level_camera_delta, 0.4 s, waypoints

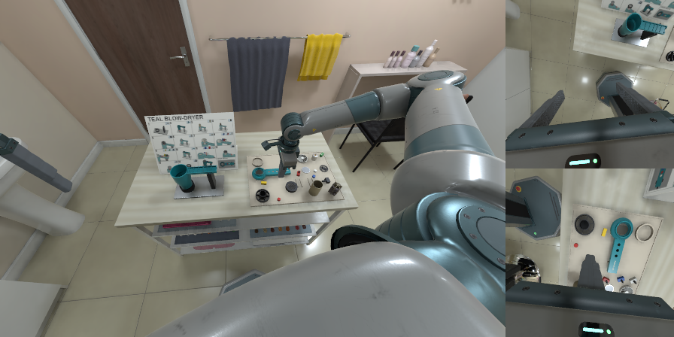R 125 599 434, -1 100 0, -8 0 100, 0. L -465 306 165, 0 100 0, 91 0 41, 128. Base. Head -24 52. Camera 1580, 0 79 62, 100 0 0

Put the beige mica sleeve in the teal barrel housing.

R653522494500500499500 L500500500500500500500 B500500500
